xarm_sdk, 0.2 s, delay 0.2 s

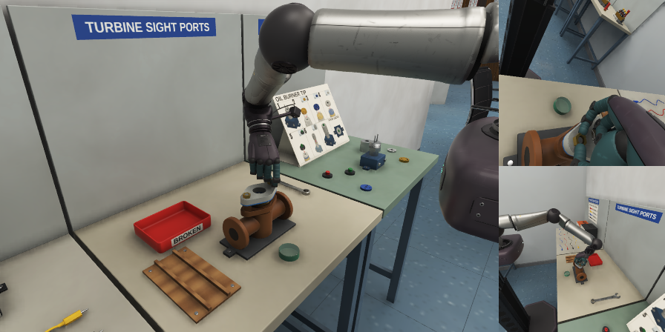R 540 -48 134, 0 0 -100, -73 68 0, 5, tips 17 32 107, 21 59 109, 6 45 62, -10 42 56, -22 42 51. Base. Camera 121 543 505, 58 -71 -40, -78 -63 -1
arm.set_servo_cartesian([539.9, -48.1, 134.5, -179.9, 0.1, -132.7])
arm.set_gripper_position(41)
arm.move_thumb(17.4, 32.4, 106.6)
arm.move_index(20.9, 59.1, 108.9)
arm.move_middle(6.4, 45.0, 62.4)
arm.move_ring(-10.4, 42.4, 56.1)
arm.move_little(-22.0, 42.0, 50.6)
base.move(0.0, 0.0, 0.0)

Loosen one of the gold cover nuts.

arm.set_servo_cartesian([536.1, -48.7, 134.0, -180.1, 0.2, -72.4])
arm.set_gripper_position(0)
arm.move_thumb(18.8, 37.3, 104.6)
arm.move_index(19.9, 52.1, 105.9)
arm.move_middle(6.4, 45.0, 62.3)
arm.move_ring(-10.6, 42.6, 55.9)
arm.move_little(-21.7, 42.0, 50.5)
